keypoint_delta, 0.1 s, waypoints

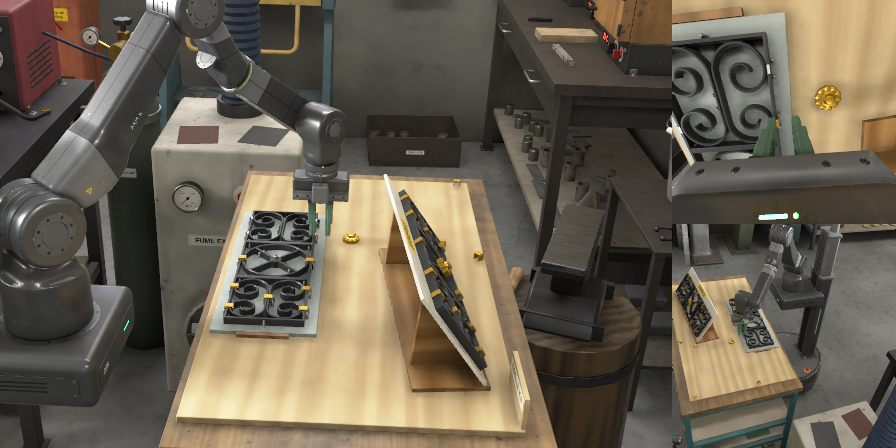R -11 809 1618, 0 100 1, 100 0 -4, 20. Base. Camera 858, 1 44 90, 100 -3 0

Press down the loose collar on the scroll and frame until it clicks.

R520450500495500500505500500 B500500500
